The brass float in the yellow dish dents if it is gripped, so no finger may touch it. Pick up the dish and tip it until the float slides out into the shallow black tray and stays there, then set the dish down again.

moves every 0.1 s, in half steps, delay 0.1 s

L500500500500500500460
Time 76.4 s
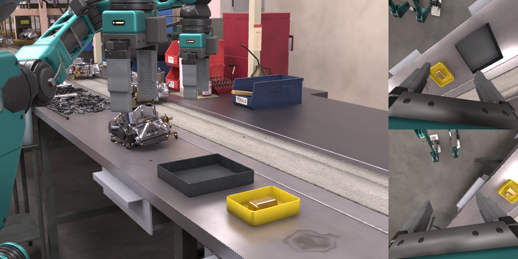C514 R482539427500600500526500597094e454497360 L505551516500600500525500597094e442508553

L504506496497504497460
L511516488493508493460
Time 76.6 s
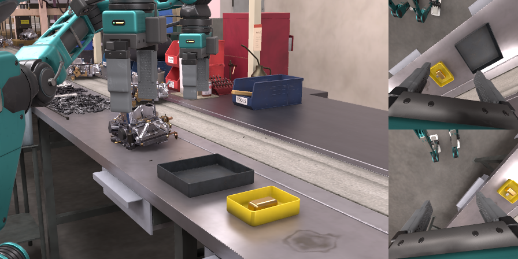C514 R482539427500600500526500597094e454497360 L505552516501600499527500596086e442508553

L517528480491514487460
L523538472488520484460
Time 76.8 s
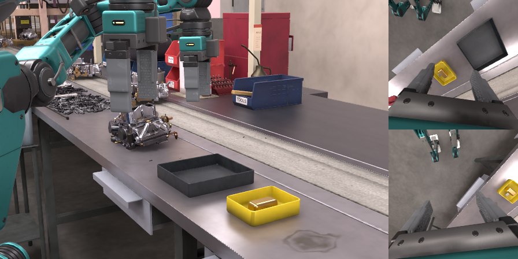C514 R482539427500600500526500597094e454497360 L507555514506600496532502595068e442512555

L524544467485524481460
L527546468484524479460
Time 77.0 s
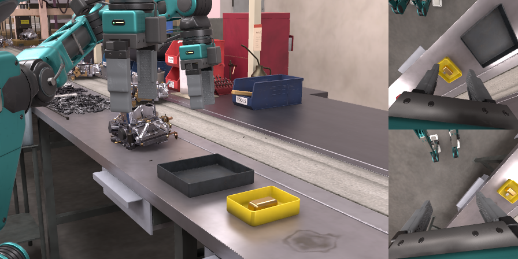C514 R482539427500600500526500597094e454497360 L510560510512599490540505591050e443518557

L526544469484524479468
L524546467485524481500e501562513
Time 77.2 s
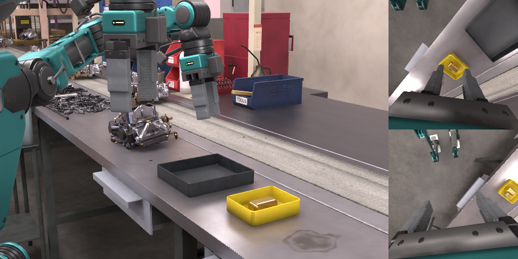C514 R482539427500600500526500597094e454497360 L513565507518597482549507587032e444527559

L524546467484524479500e494528505
L523546469484524479500e487502504
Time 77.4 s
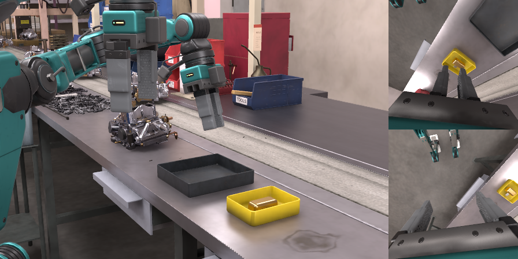C514 R482539427500600500526500597094e454497360 L516570503524594474558508581018e443530559

L523546469484524479500e490490501
L520548471485522481500
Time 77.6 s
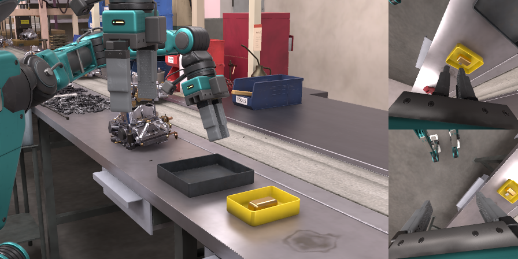C514 R482539427500600500526500597094e454497360 L518575499528590466566507575018e442530560

L520548471484522479500
L520546474484524479500
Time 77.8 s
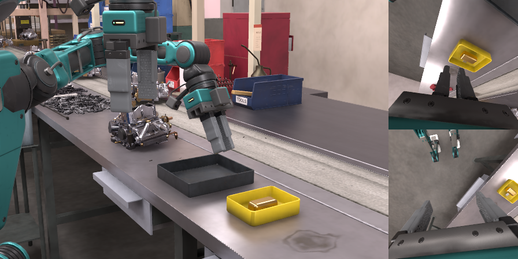C514 R482539427500600500526500597094e454497360 L520581496532585458573506568018e442530560

L520546474485524481500
L517546474485522481500
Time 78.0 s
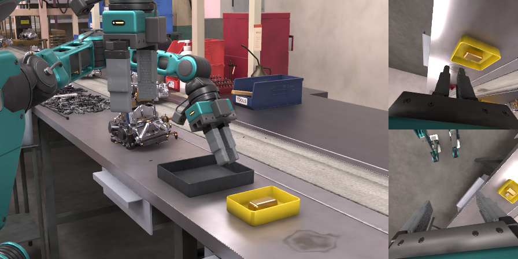C514 R482539427500600500526500597094e454497360 L523586493534580451579504561018e443532560

L514540477487520482500
L511532485489516485500
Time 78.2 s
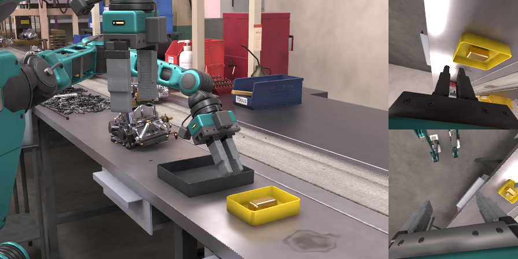C514 R482539427500600500526500597094e454497360 L524591491535575444584501554018e444535560

L505520490493510493500
hold
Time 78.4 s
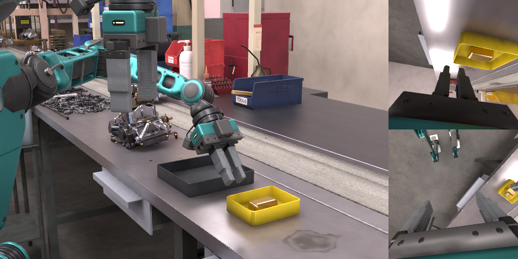C514 R482539427500600500526500597094e454497360 L525593489535572440586500551018e445536559

hold
L500502500500500500500
L501514499
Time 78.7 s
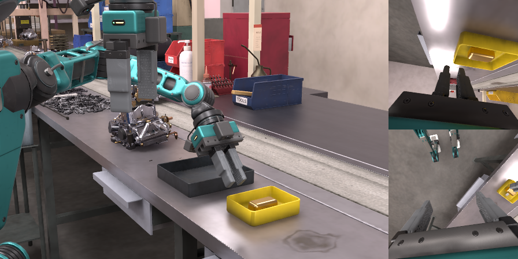C514 R482539427500600500526500597094e454497360 L525593489535572440586500550018e445536559

L503528497
L504538499500502500500
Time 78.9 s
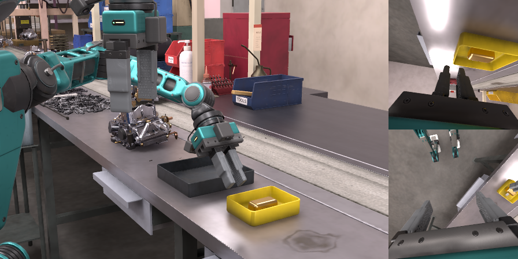C514 R482539427500600500526500597094e454497360 L525595489535572440586500550018e445538559

L503540500
L500536500
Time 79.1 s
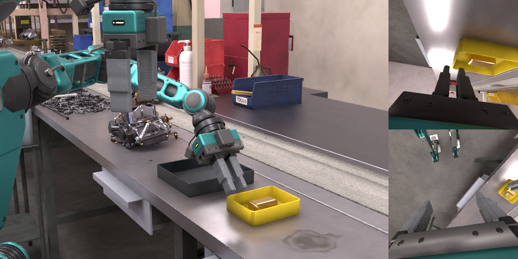C514 R482539427500600500526500597094e454497360 L526600489534572440587500550018e446541559

L500528500
L500518500
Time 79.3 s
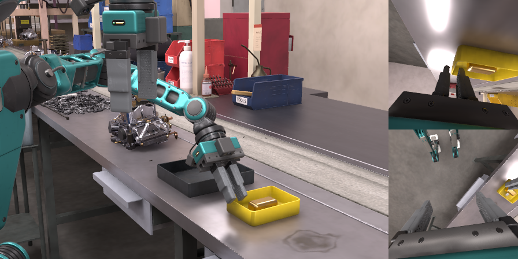C514 R482539427500600500526500597094e454497360 L526604489534572440587500549018e447542559

L500514500
hold
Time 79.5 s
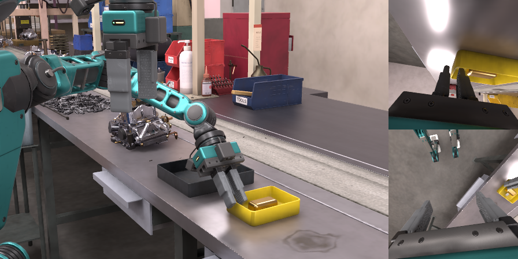C514 R482539427500600500526500597094e454497360 L526605489534572440587500550018e447543559

hold
hold
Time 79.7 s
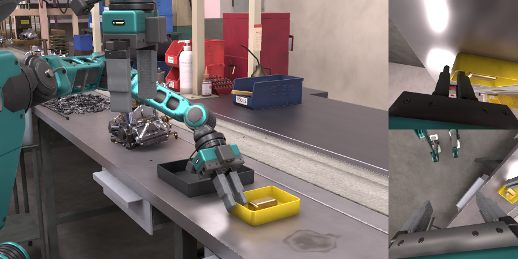C514 R482539427500600500526500597094e454497360 L526606489534572440587500550018e447543559

L500500500500500500482
hold
hold
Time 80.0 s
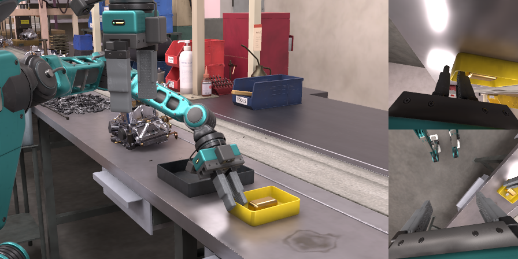C514 R482539427500600500526500597094e454497360 L526606489534572440587500550016e447543559

hold
hold
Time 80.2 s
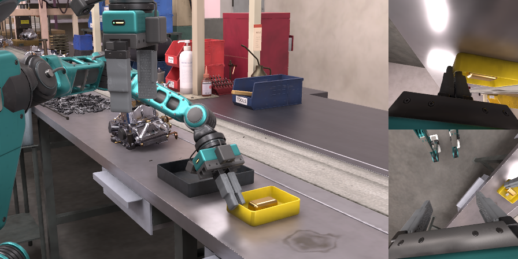C514 R482539427500600500526500597094e454497360 L526606489534572440587500550003e447543559

hold
L499492501
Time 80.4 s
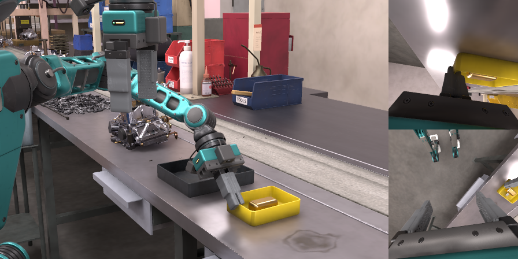C514 R482539427500600500526500597094e454497360 L526606489534572440587500550002e447543559

L499480501
L495470512504500502500
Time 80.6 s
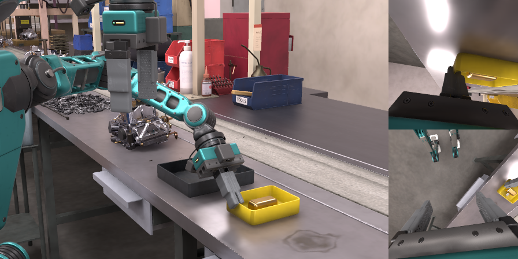C514 R482539427500600500526500597094e454497360 L526604489534572440587500550002e447542559

L486464529510502505500
L475464550515504508500
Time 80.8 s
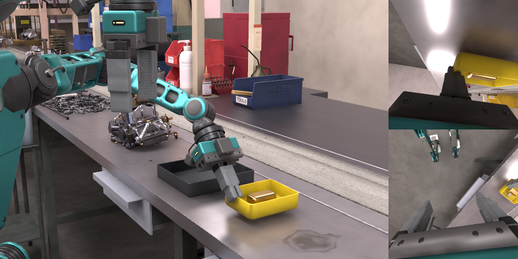C514 R482539427500600500526500597094e454497360 L524600492532575442587500549002e445538559

L465472569523506511500
L459478580526508514500
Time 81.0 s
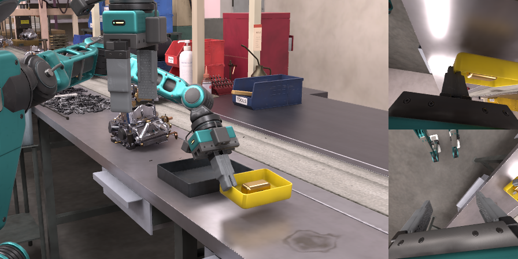C514 R482539427500600500526500597094e454497360 L520597500528581448588500547002e442530560

L456478583526508514500
L456474583529506514500
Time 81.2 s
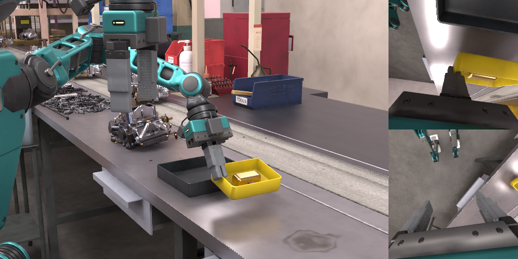C514 R482539427500600500526500597094e454497360 L515595509522587456589500545002e438523559

L457468581530506513500
L459468580530508513500
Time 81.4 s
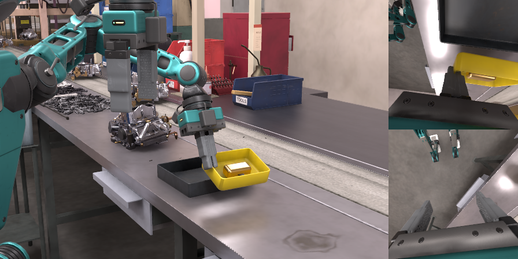C514 R482539427500600500526500597094e454497360 L510591518516593466590500543002e435517558

L459472580529508514500
L459484580530508513500
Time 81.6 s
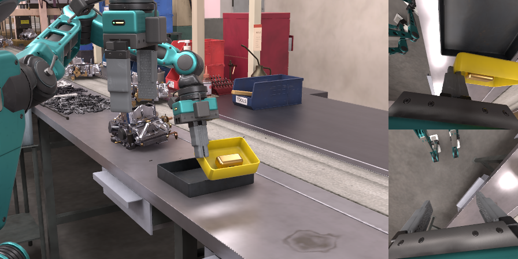C514 R482539427500600500526500597094e454497360 L506588527510597476592500540002e432512557

L457498581530508513500
L457510581529506512500
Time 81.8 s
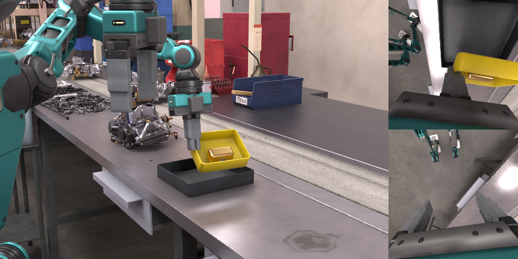C514 R482539427500600500526500597094e454497360 L501588536505599487593500537002e430508556

L460516579531506510500
L464516567528506510500
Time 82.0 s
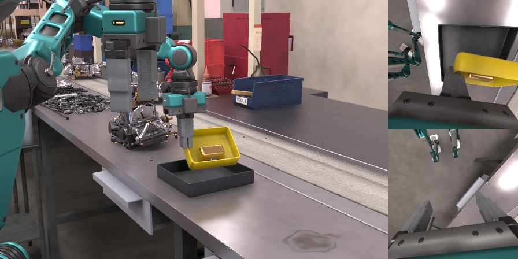C514 R482539427500600500526500597094e454497360 L496589545500600498594500535002e429505554

L472512552522506507500e499478487
L481508533514504504500e501482489
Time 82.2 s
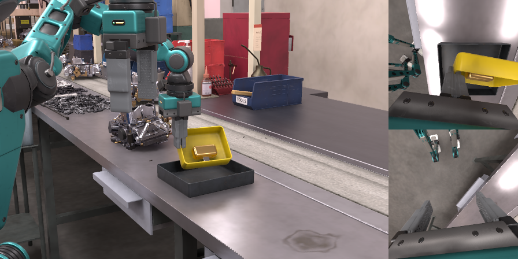C514 R482539427500600500526500597094e454497360 L493591551498600507594500533002e429503553

L491502514
hold
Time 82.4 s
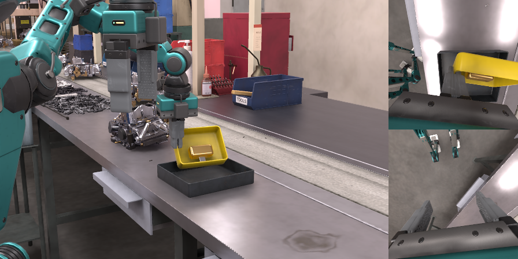C514 R482539427500600500526500597094e454497360 L492591553496599510595500532002e429502553

hold
L501500499
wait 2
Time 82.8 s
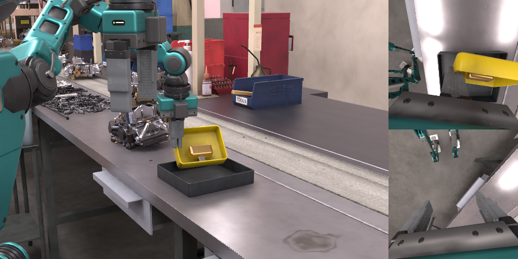C514 R482539427500600500526500597094e454497360 L492591553497599509595500532002e429502553

L501500499
hold
hold
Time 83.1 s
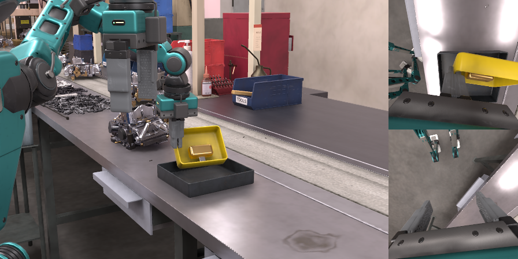C514 R482539427500600500526500597094e454497360 L492591552497600509595500532002e429502553

hold
L501502499510502502500
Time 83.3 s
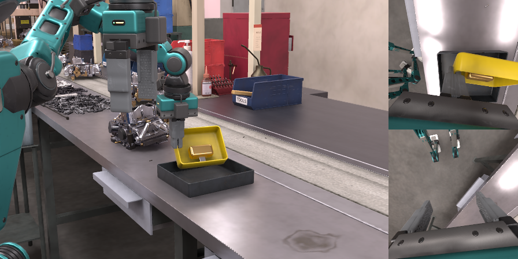C514 R482539427500600500526500597094e454497360 L492591552497600509595500532002e429502553

L502506496518504505500
L502508493524504508500
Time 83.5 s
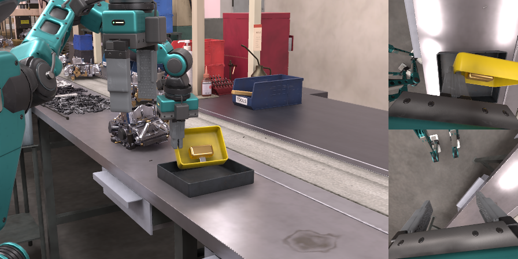C514 R482539427500600500526500597094e454497360 L492592552495599516595500531002e431502552

L503508492529504509500
L506508489532506509500
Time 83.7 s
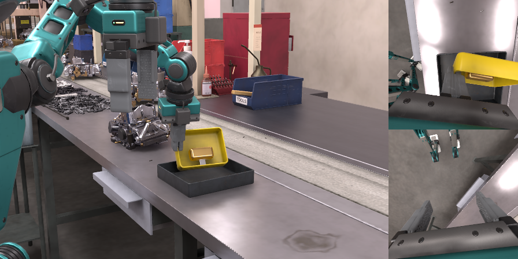C514 R482539427500600500526500597094e454497360 L492593551492596527596500530002e436501551

L506506489533506510500
L503504489535504509500
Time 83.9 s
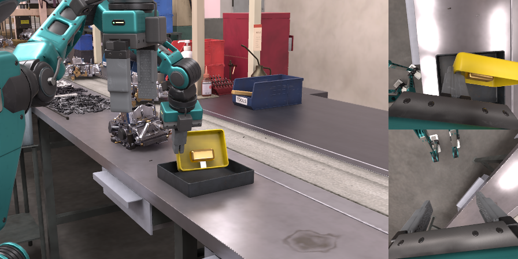C514 R482539427500600500526500597094e454497360 L493594550488591540596500527002e442502550

L504504486535504509500
L504502486532502509500
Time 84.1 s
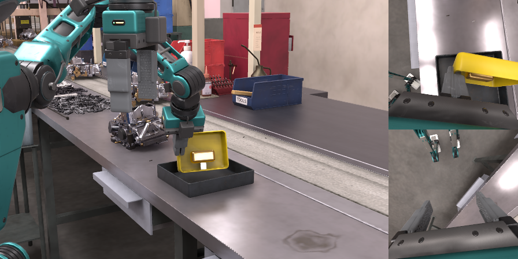C514 R482539427500600500526500597094e454497360 L494594549486584552597500526002e449504548

L505502488531500507500
L503500489529500506500
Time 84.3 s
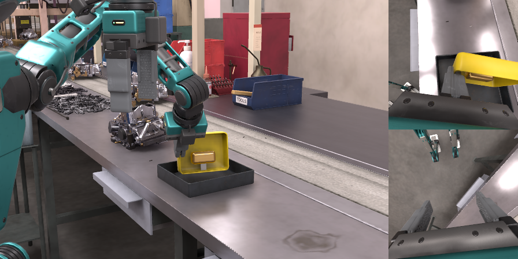C514 R482539427500600500526500597094e454497360 L494594547483577562597500526002e456505545

L502500490528500507500
L502500493526500509500
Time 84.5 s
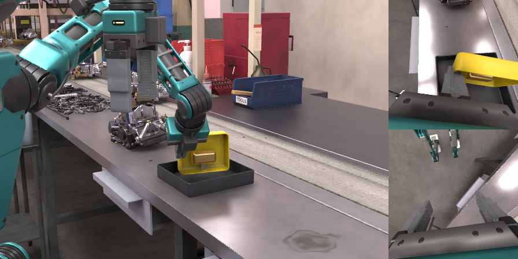C514 R482539427500600500526500597094e454497360 L494594546481569570597500526002e463506541

L500500497525500507500
L500500500525500507500
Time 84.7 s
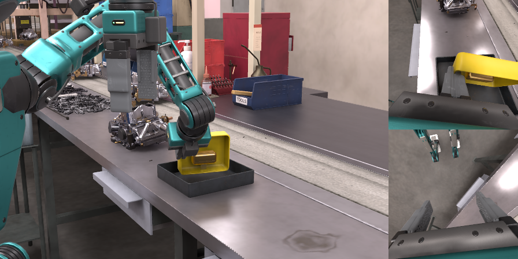C514 R482539427500600500526500597094e454497360 L494594546479561577597500526002e469506537

L500500503525500507500
L500500503524500506500
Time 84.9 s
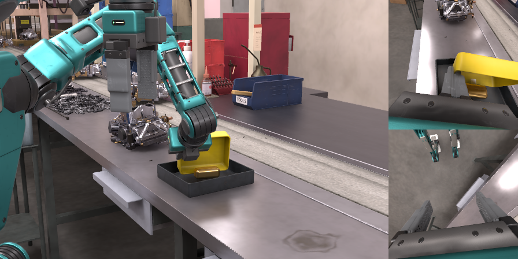C514 R482539427500600500526500597094e454497360 L494594546478552582597501526002e474507532

L500502503524500506500
L499502501521500505500
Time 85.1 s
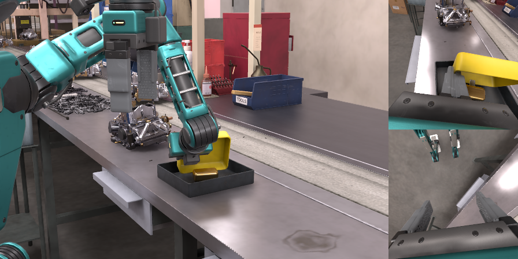C514 R482539427500600500526500597094e454497360 L494595546477544587597500526002e479509528

L499502501514502504500
L499500501507500502500
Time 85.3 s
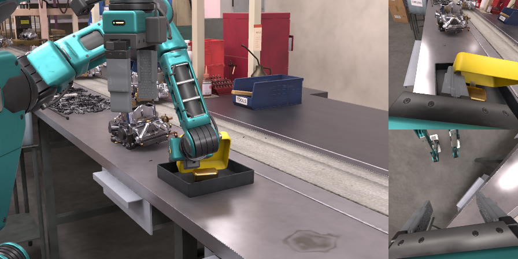C514 R482539427500600500526500597094e454497360 L494595546476539589597500525002e481511525

L500500500503500500500
hold
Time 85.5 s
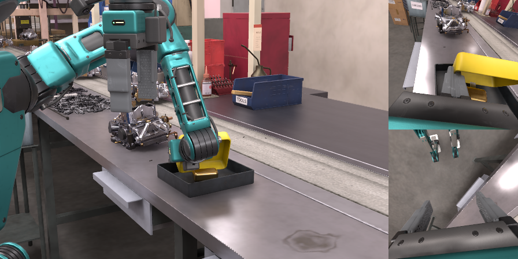C514 R482539427500600500526500597094e454497360 L494595546476538590597500526002e482511525

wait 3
L499498501
L498496504
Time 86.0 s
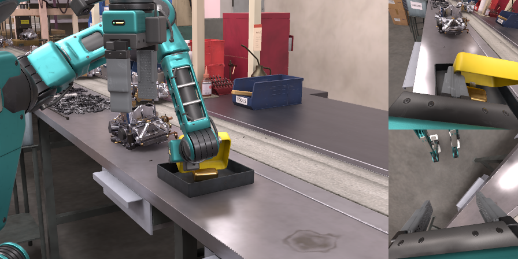C514 R482539427500600500526500597094e454497360 L494595546476538590597500525002e482511525

hold
L500500500
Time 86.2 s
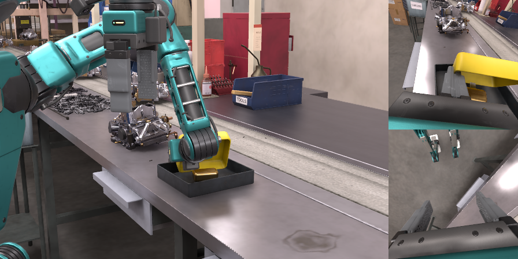C514 R482539427500600500526500597094e454497360 L494595547476538590597500525002e481511525

hold
hold
L498490504493500498500
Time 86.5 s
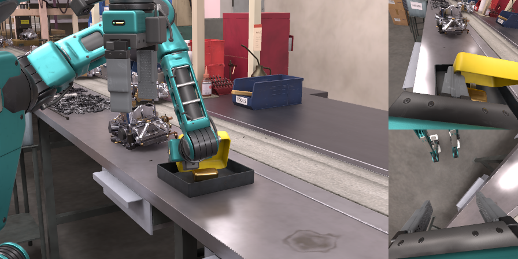C514 R482539427500600500526500597094e454497360 L494595547476538590597500525002e481511525

L497480508485500495500
L498472513475498493500
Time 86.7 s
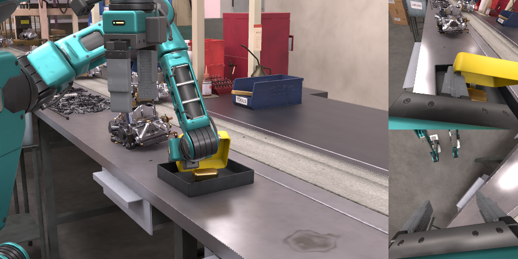C514 R482539427500600500526500597094e454497360 L494593547477541588597500525002e477508529

L498466515469498493500
L495468515467500490500e410466559
